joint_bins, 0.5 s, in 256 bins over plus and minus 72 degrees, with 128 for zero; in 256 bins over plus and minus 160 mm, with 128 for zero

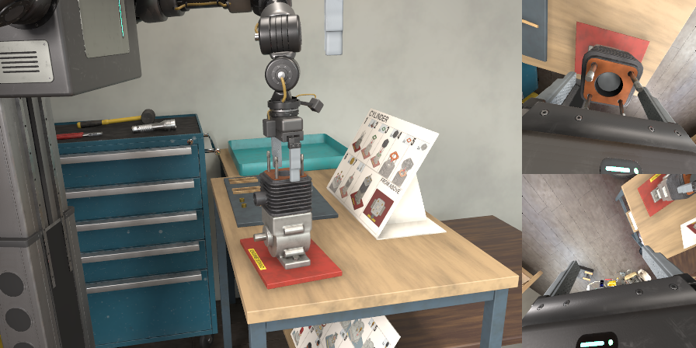R joints 128 25 -128 83 -74 36 141, 585 -294 497, 0 0 -100, 0 100 0, 110. L joints 93 2 -116 92 -64 2 22, 492 38 224, 0 0 -100, 39 -92 0, 110. Torso joints 916. Base. Camera 567 -980 518, -12 95 -29, 99 12 -4

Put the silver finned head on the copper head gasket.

128 128 128 128 128 128 128 255 135 130 133 134 124 132 131 254 128 128 128 128
